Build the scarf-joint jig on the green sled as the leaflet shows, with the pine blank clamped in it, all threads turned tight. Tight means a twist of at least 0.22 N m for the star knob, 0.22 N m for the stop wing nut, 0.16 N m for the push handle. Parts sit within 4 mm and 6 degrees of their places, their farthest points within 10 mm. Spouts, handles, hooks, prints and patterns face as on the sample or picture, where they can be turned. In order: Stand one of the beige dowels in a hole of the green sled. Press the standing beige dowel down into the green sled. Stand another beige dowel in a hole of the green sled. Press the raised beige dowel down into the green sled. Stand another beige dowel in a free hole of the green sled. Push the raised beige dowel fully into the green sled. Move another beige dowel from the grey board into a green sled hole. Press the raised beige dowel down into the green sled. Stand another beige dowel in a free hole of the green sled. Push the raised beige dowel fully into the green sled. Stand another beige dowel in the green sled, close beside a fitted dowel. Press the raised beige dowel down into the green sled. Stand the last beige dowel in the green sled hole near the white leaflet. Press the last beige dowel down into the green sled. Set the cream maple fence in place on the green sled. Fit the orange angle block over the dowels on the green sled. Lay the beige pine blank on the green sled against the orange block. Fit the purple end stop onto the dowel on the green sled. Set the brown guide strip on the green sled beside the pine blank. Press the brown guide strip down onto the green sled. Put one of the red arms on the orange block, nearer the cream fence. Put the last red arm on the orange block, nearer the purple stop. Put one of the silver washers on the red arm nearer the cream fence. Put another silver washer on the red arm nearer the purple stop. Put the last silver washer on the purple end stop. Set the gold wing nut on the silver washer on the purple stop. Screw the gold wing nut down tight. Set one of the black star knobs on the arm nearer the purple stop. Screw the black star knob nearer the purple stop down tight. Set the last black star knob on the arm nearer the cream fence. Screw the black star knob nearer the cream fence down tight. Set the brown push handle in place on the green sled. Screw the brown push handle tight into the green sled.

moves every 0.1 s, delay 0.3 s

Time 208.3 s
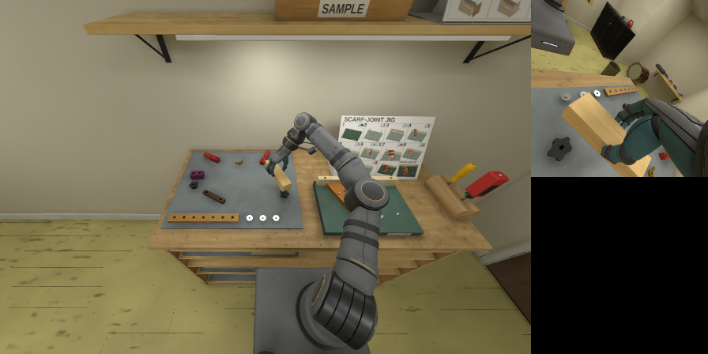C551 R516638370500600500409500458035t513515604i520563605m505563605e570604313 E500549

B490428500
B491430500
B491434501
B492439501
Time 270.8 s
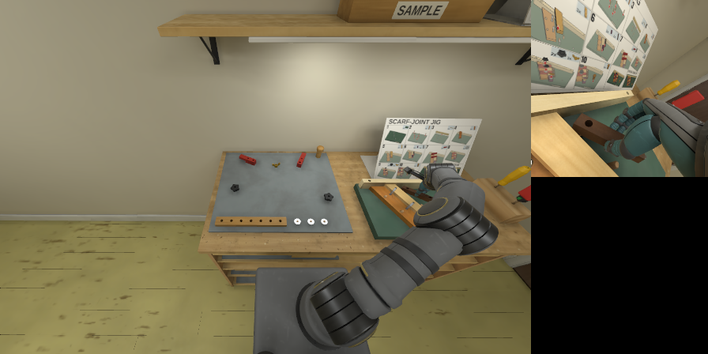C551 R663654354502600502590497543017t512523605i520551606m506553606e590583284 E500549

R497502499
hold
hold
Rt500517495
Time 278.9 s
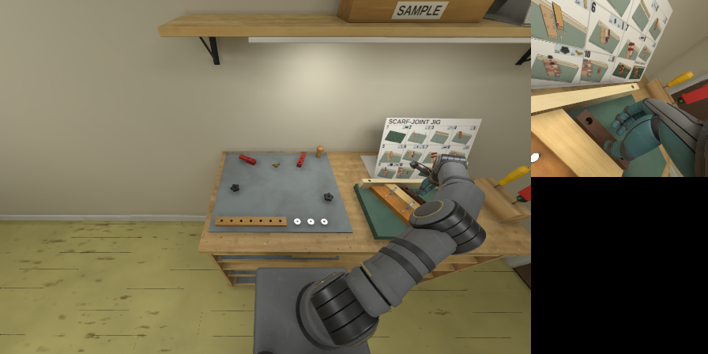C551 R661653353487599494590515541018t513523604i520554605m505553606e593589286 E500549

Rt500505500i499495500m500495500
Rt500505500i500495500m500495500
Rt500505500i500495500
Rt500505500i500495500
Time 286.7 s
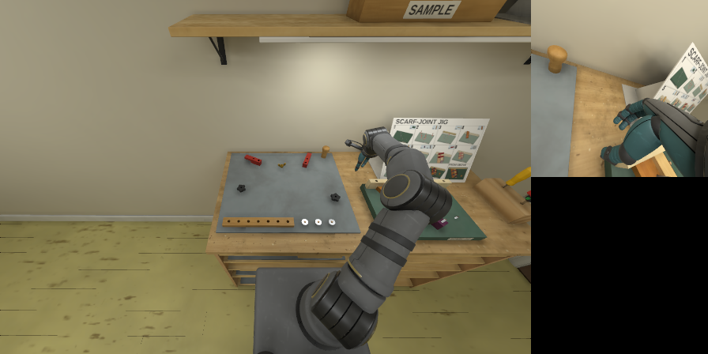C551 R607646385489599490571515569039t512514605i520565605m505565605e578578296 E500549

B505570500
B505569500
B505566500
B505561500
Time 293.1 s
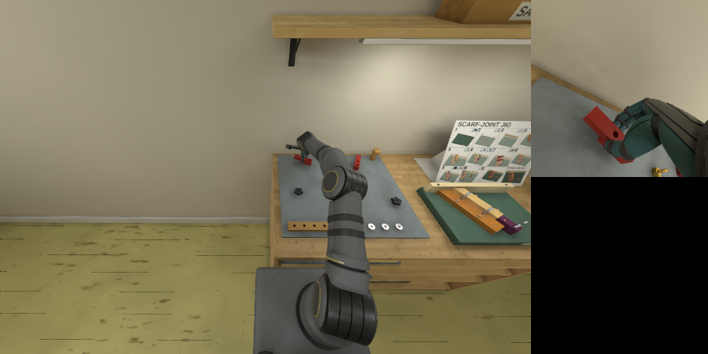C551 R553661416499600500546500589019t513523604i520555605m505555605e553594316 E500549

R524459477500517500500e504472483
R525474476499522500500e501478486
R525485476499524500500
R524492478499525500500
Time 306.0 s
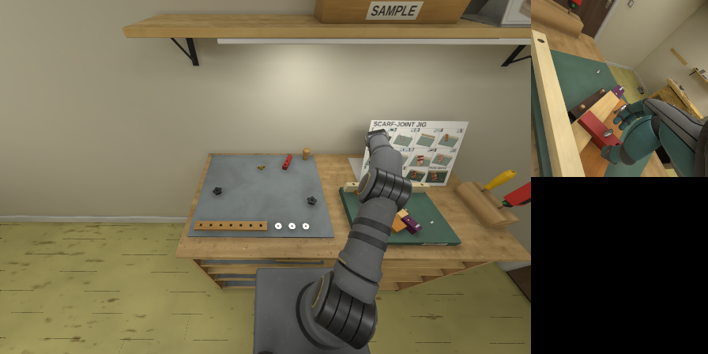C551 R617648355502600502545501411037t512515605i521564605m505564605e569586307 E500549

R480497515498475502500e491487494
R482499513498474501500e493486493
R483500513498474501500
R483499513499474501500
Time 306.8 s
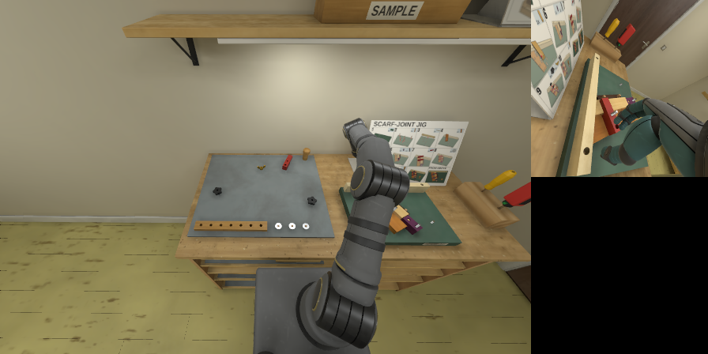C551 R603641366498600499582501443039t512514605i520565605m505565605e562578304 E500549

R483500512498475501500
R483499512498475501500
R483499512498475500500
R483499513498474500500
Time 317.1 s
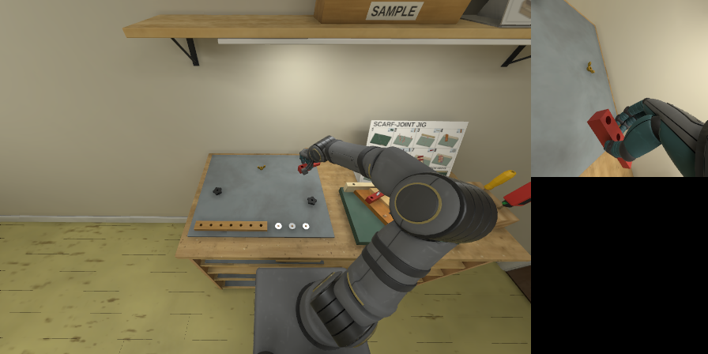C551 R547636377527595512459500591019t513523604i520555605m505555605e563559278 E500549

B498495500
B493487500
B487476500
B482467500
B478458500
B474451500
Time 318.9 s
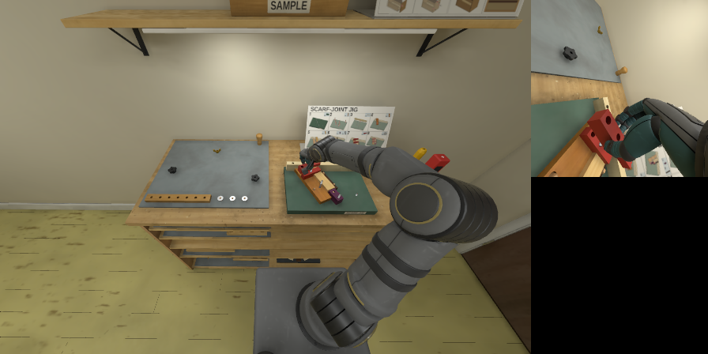C551 R547636377527595512459500591019t513523604i520555605m505555605e563559278 E500549

B495489500
hold
hold
hold
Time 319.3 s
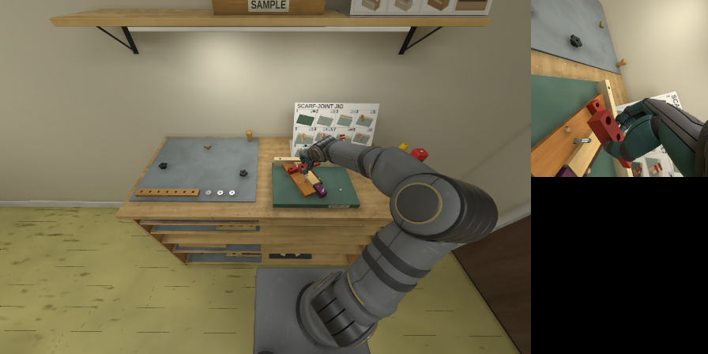C551 R547636377527596513459500591020t512523604i520555605m505555605e562559279 E500549

hold
R501506500
R501513500
R501517500
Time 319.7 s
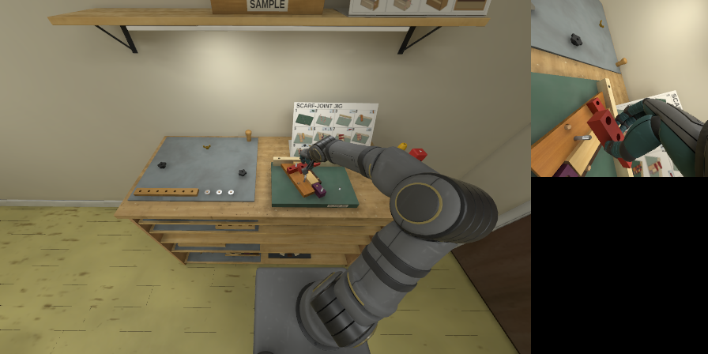C551 R547636377527595512459500591020t512523604i520555605m505555605e563559278 E500549

R501517500
R500512500
hold
hold
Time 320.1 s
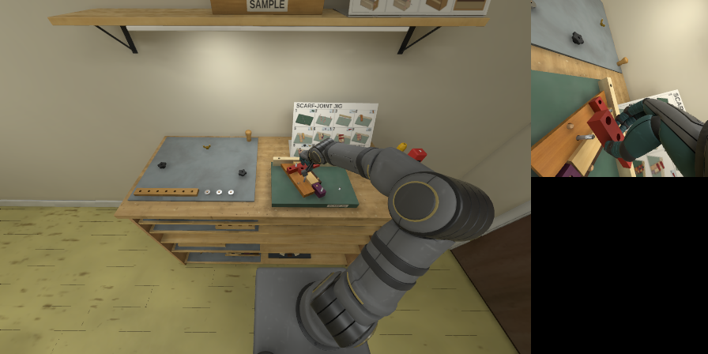C551 R547639377527595512459500591020t512523604i520555605m505555605e563560279 E500549

hold
hold
hold
hold
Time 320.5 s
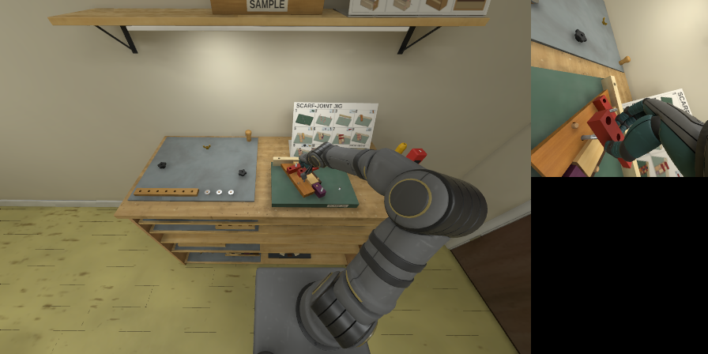C551 R547642377527595512459500591020t512523604i520555605m505555605e562560281 E500549

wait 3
R500504501
R499507501500500501500
R499509501
R499507501
R500505501
R500504501
R500504500
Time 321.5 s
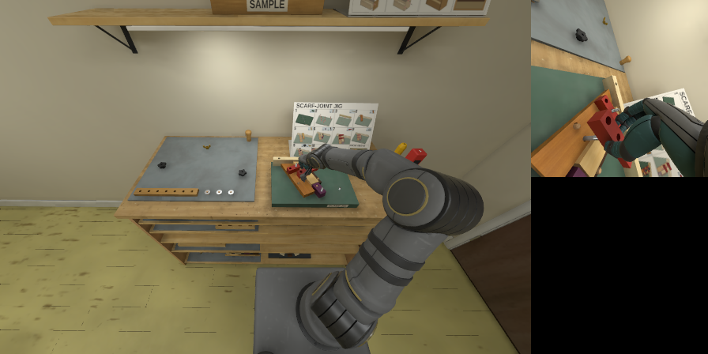C551 R547644377526596512459500591020t512523604i520555605m505555605e562560282 E500549

R500504500
hold
R501502500
hold
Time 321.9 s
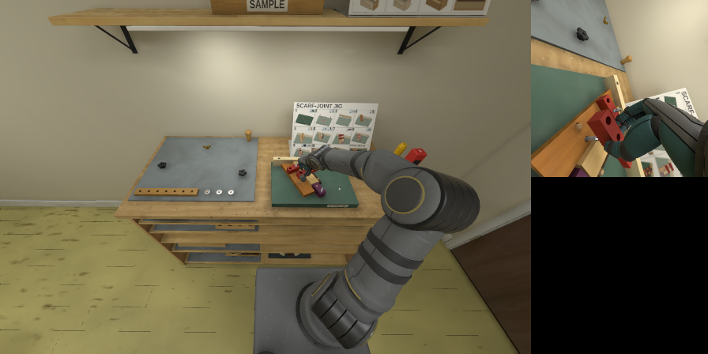C551 R547646377526596512459499591020t512523604i520555605m505555605e562561283 E500549

hold
R500500500
hold
hold
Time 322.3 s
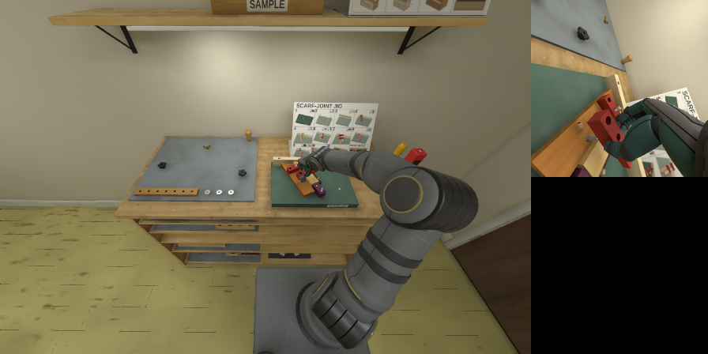C551 R547646377526596512459499591020t512523604i520555605m505555605e562561283 E500549

R500501500t501517495i499492498m500492497
R500503501t501518494
R500506501t502519494i499490497m500491496
R500507501m500490496
R501507500
R500507500
R501508500
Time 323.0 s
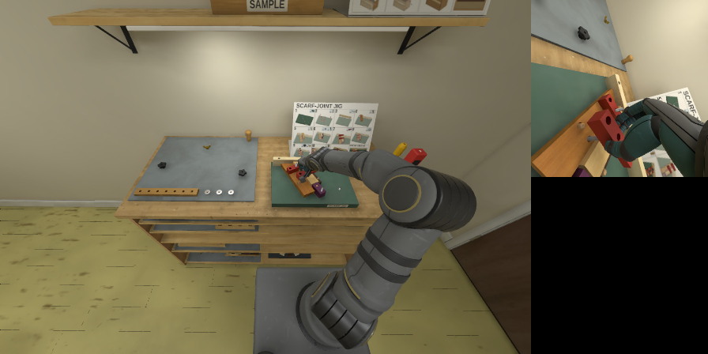C551 R547647377526596512459500591019t512523604i520555605m505555605e561561283 E500549

R500508500500499500500
R500508500
R501507500
R501507500500499500500
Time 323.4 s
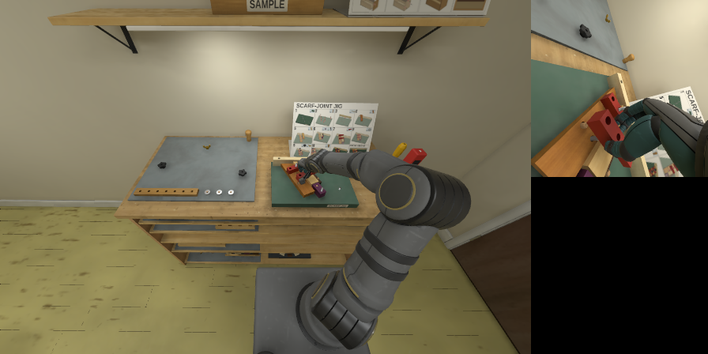C551 R547650377526596512459500591019t512523604i520554605m505555605e561561285 E500549

R501507500500498500500
R501507500
R501507500
R500506501
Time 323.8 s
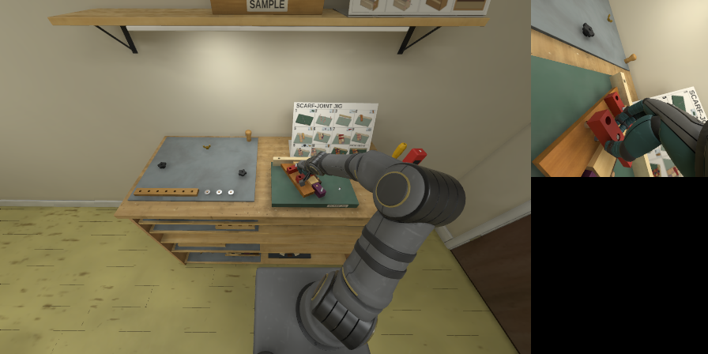C551 R547652377526596513458500591019t512523604i520554605m505555605e560562286 E500549

R500505501
R500504501
R500504500500501500500
R500505500500502500500
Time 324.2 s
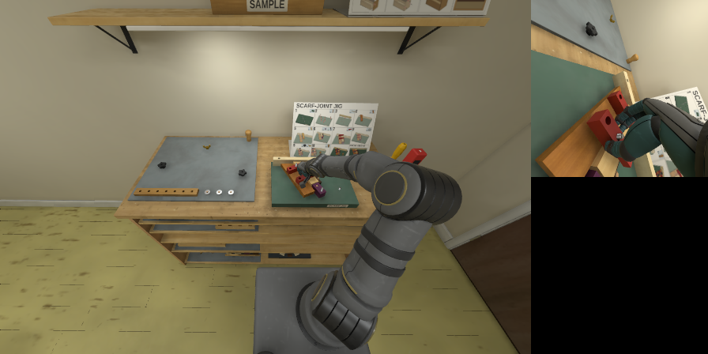C551 R547655377526596513456500590019t512523604i520554605m505555605e560562287 E500549

R500505500
R500505500500502500500
R500503500
hold
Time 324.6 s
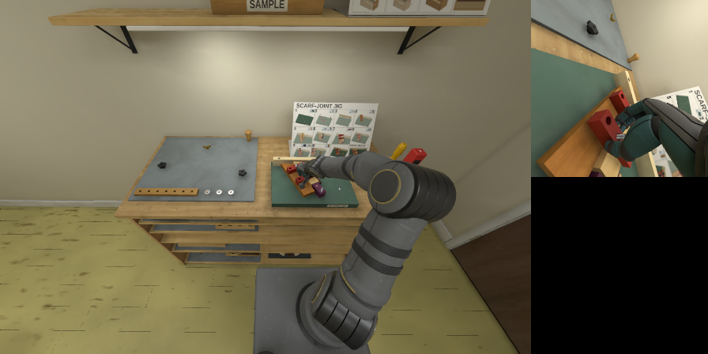C551 R547656378526596513457500590019t512523604i520554605m505555605e559562288 E500549

hold
hold
Rt503518495m499491497
Rt502509498i499496499m500496499
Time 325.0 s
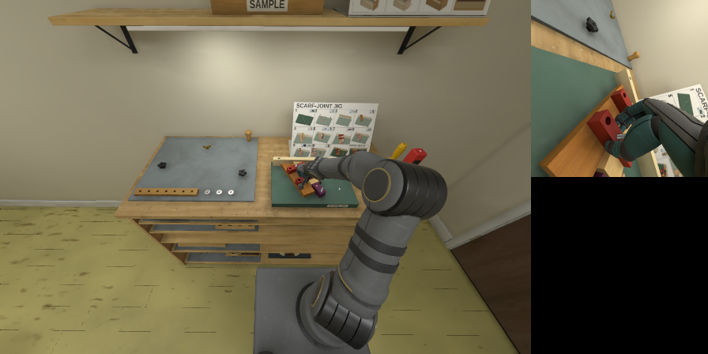C551 R547657377526596512459500591019t512523604i520554605m505555605e557562289 E500549

R500499500t499500500i500501500m501500500
Rt500499500m500501500
Rt500499500i500502500m500502500
R500498500t500498500i500502500m500502500
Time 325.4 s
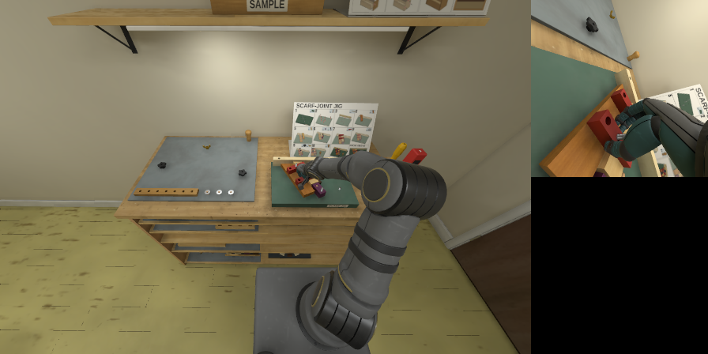C551 R547657377526596512459500591020t513522604i520554605m505555605e556562289 E500549

R500495500t500497500i500503500m500503500
R500488500t500492500i500508500m500508500
R497480500t500494500
R482475499
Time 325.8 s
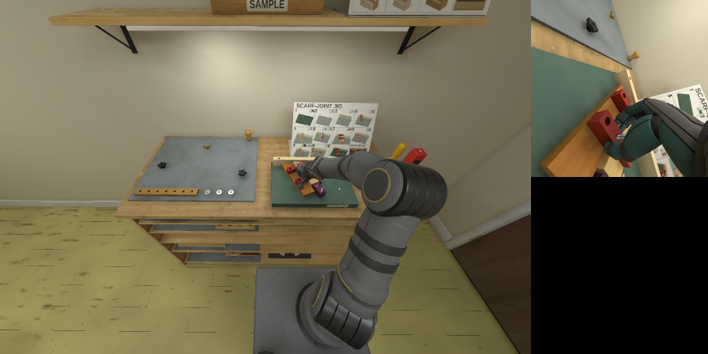C551 R547657377526596512459500591024t512520605i520557605m506557606e557562289 E500549

R464474497499500501500
R446480496498499502500e485494496
R436488495498499504500t501500500e482497502
R432494494498498505500e482500507
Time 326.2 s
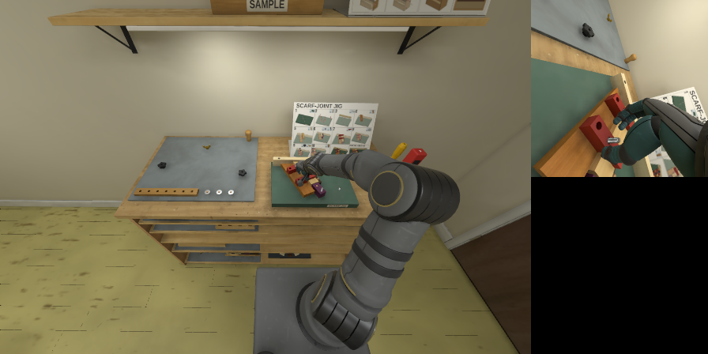C551 R544651377526596512459500591038t512514605i520564605m506565606e558561286 E500549

R430498494498498505500
R430499494497498506500
R430500494497498506500
R430500494497498506500
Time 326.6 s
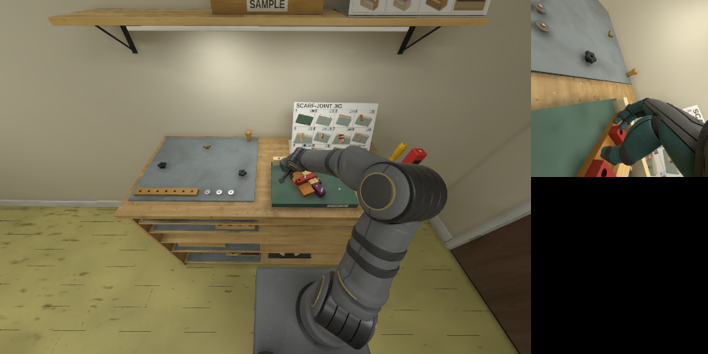C551 R525647376523597511458500591038t513514604i520565605m506565606e553560286 E500549

R430499494497498506500
R430499494497498506500
R430499494497498506500
R430500494497498506500e477517521
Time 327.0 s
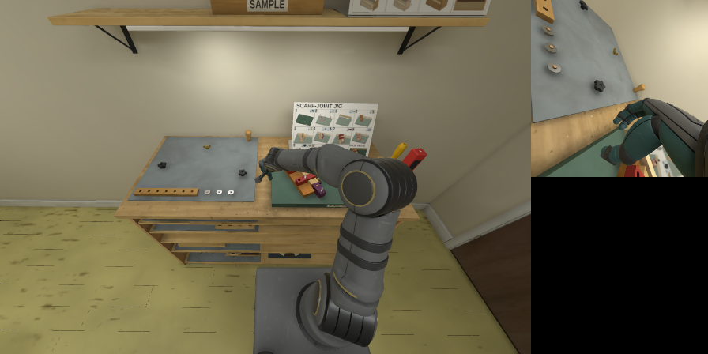C551 R502647374516598508456500590038t513514604i520565605m506565606e547561290 E500549

R430500494497498506500e476519521
R431500494497498506500e474521520
R431500494498498506500e471523519
R431500494498498506500e467525517
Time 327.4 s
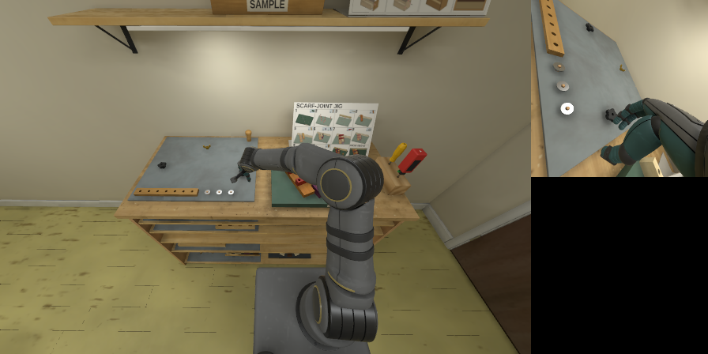C551 R480647372510599505454501589038t513514604i520565605m506565606e540565296 E500549

R431502494498498506500
R434511495498498505500
R439522495
R453536496499499502500
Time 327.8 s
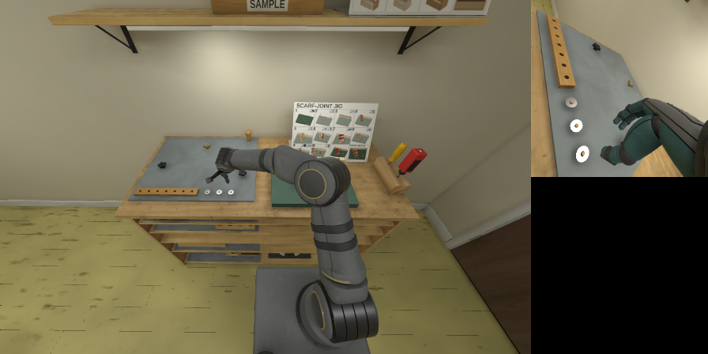C551 R457647370504600502452500588038t513514604i520565605m506565606e531572302 E500549

R467543497
R483540498
R493531499
R498518500
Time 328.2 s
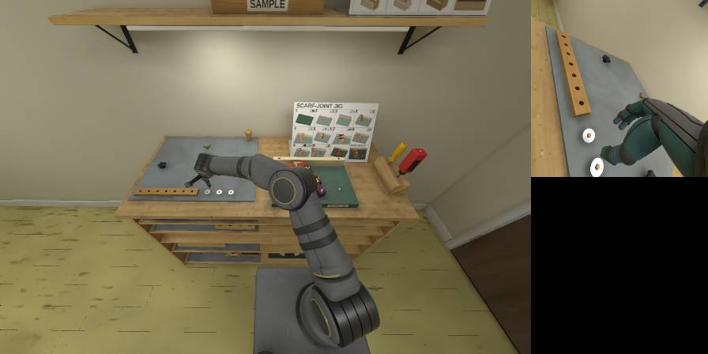C551 R439654369501600500451501587038t513514604i520565605m506565606e518583306 E500549

hold
R501502500
hold
hold
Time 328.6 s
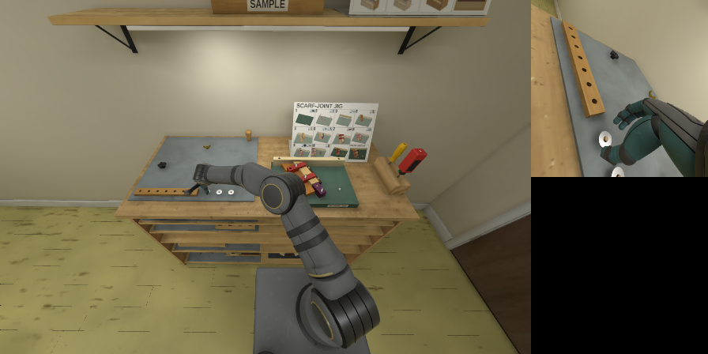C551 R435664368501600500451500587038t513514604i520565605m506565606e513589308 E500549

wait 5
R501499501
hold
hold
hold
hold
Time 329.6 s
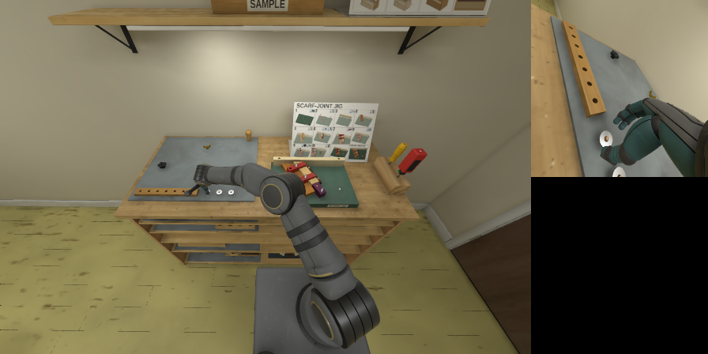C551 R435664368500600500451500587038t513514604i520565605m506565606e513589308 E500549

R502506500500501501500t500502500i500499500m500499500
R502512501t500506499i500497499m500497499
R502515501t500502500i500499500m500499500
R501513500t500505499i500497500m500497499
R501508500t500501500i500500501m500499500
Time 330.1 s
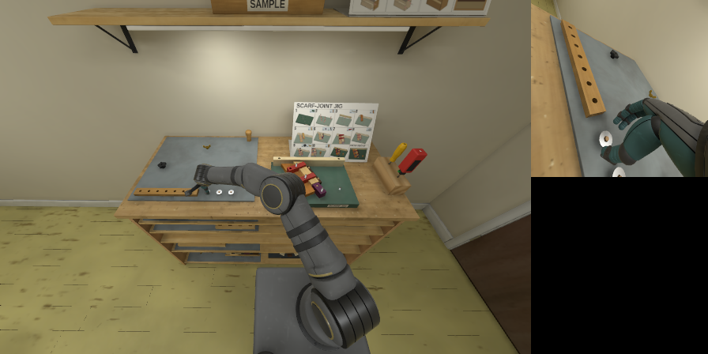C551 R435665369500600500451500587037t513515604i520564605m506565606e513590308 E500549

R501505500t500499500i500499500
hold
hold
hold
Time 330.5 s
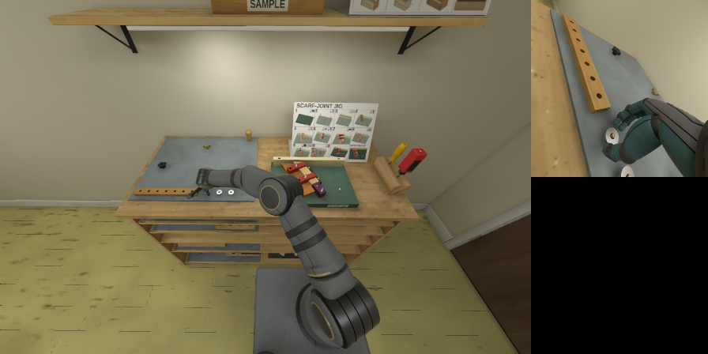C551 R436669369500600500451500587031t513519604i520562606m506562605e512591308 E500549

hold
Rt500504500i500495500m500495500
hold
Rm500495500
Rt500503500i500495500m500495500
Rt500503500i500495500m500495500
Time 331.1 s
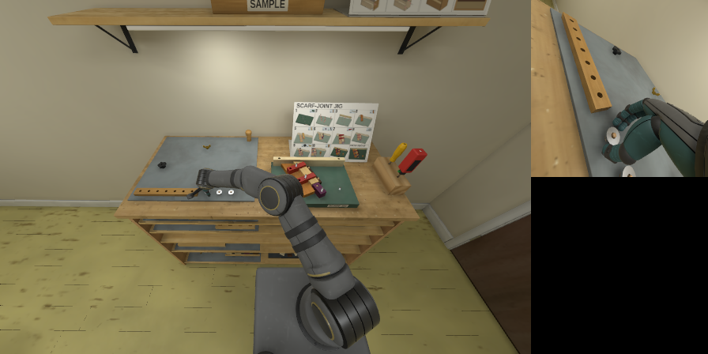C551 R436670369500600500451500587031t513518604i520561605m506561605e512592308 E500549

Rt500503500m500495500
Rt499500500i500499500m500499500
Rt500505499i500499499m500499499
Rt500506499
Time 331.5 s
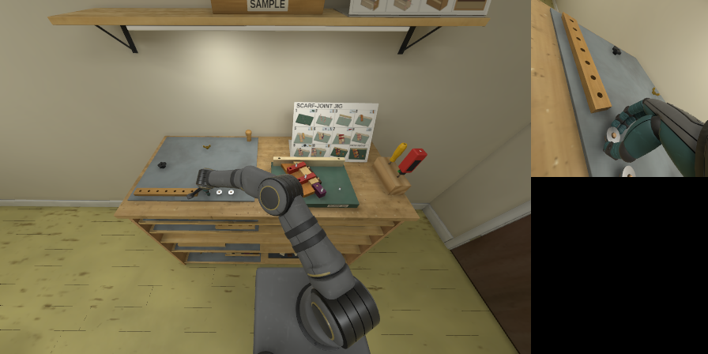C551 R436670369500600500451500587022t513521604i520555605m506555605e512592308 E500549

Rt501508499i499497499m500497499
R501494500
R501485500t501506499m500496499
R501469500
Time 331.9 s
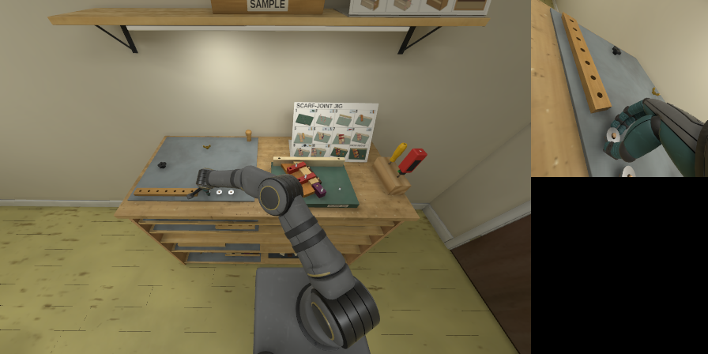C551 R436670369500600500451500587021t513522604i520554605m506555605e512592308 E500549

R502452500e512482497
R508439501
R517435504
R532442508
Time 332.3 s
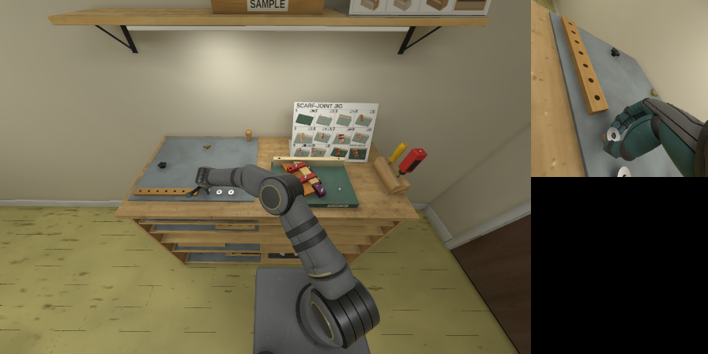C551 R436666369500600500451500587020t513522605i520554605m506554605e513590308 E500549

R547455513
R560472516
R568485518
R571494518e547483496
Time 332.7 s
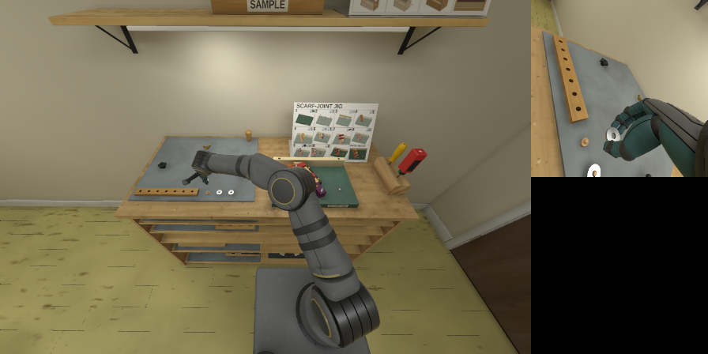C551 R439648370499600500451499587020t513522605i520554605m506554605e519582306 E500549

R572498518
R572499519
R572499519t499506499
R572500519
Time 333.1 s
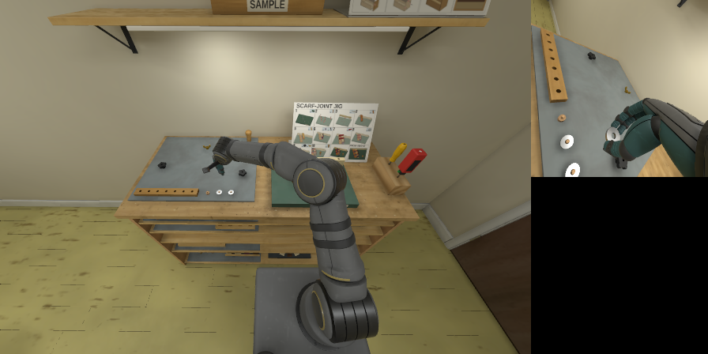C551 R459641375499600500451499587020t513522605i520554605m506554605e533574304 E500549

R572500519
R572500519e542505496
R571500519e542509497
R572499519
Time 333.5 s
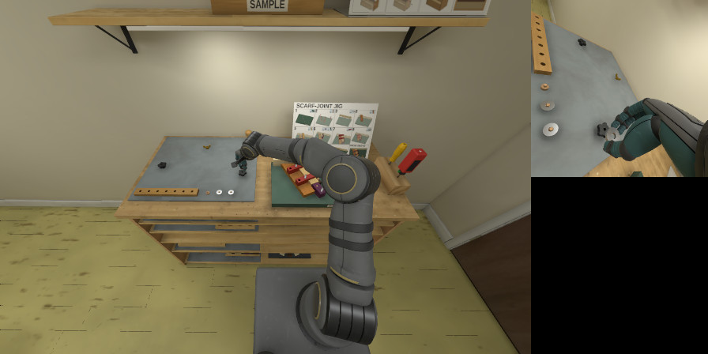C551 R481640381499600500451500587020t513522605i520554605m506554605e546571302 E500549

R571499519
R571499519
R571501519500499499500
R569504518
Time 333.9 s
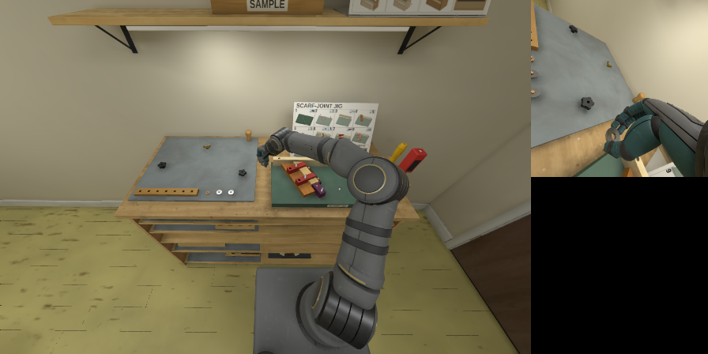C551 R504640387500600500451500587020t512522605i520554605m506554605e559573301 E500549

R565508517
R552513514500500500500
R534516509
R517515504
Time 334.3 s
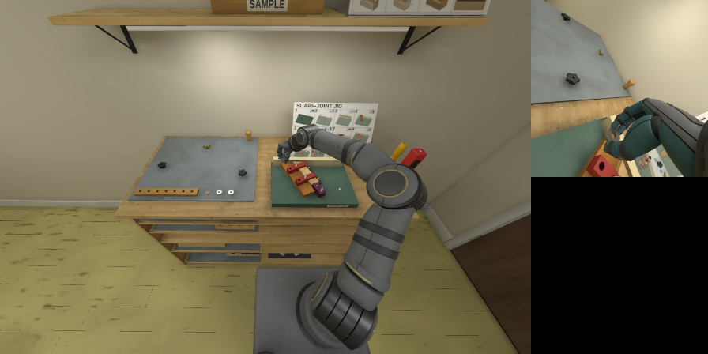C551 R526641393500600500451500587020t512522605i520554605m506554605e570578300 E500549

R506510501
hold
hold
hold
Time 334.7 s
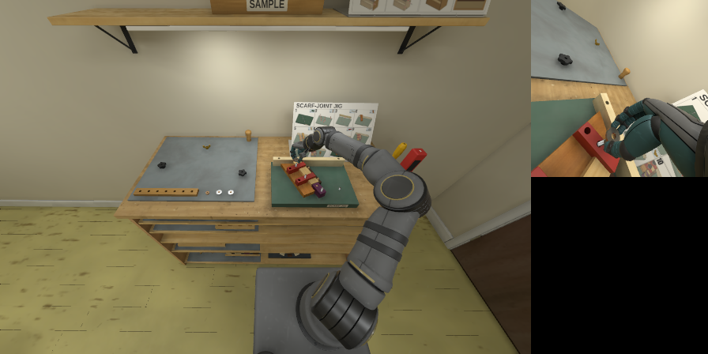C551 R539645396500600500451500587020t512522605i520554605m506554605e576583300 E500549

R500500500
hold
hold
R500500500t501506498i500498500m499496499
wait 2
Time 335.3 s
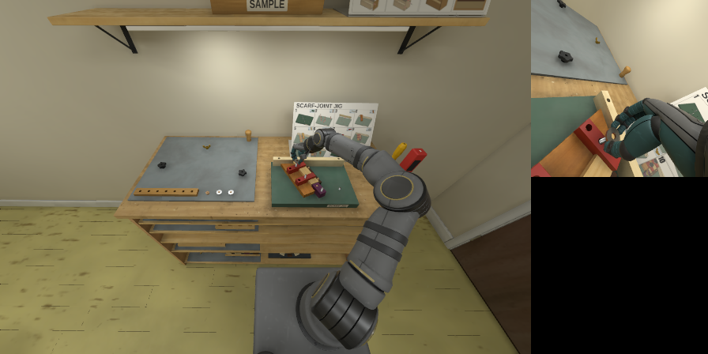C551 R540646396500600500451500587020t512522605i520554605m506554605e576584301 E500549

R500500500
hold
hold
hold
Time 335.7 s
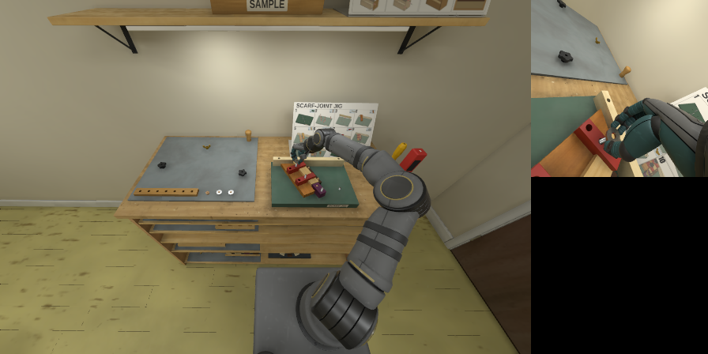C551 R539646396500600500451500587020t513522604i520554606m505554606e576584301 E500549

hold
R500503500501500501500
R501506500502500501500
R501508500e506505500
R501507500
R500506500
R500504500
